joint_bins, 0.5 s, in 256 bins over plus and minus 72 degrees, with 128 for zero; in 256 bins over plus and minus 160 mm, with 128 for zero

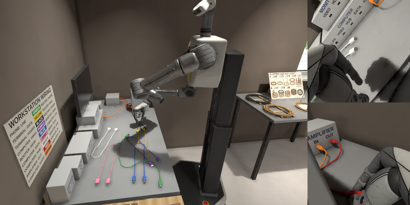R joints -4 12 11 86 18 -32 47, 551 -460 16, 49 41 -77, 64 -76 0, 1, tips 16 37 134, 18 60 135, 7 47 70, -11 45 62. L joints 63 7 -110 92 37 -97 130, 476 -43 62, -9 24 -97, -95 -31 0, 9, tips 16 -34 135, 17 -72 137, 7 -47 81, -11 -43 71. Torso joints 878. Base. Camera 225 1138 776, 11 -90 -42, -99 -12 1

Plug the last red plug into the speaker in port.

128 128 128 128 128 128 128 0 128 128 128 128 128 128 128 128 128 128 129 127 121 121 128 111 132 130 134 22 128 128 128 128 128 128 128 128 128 128 128 128 128 128 128 128
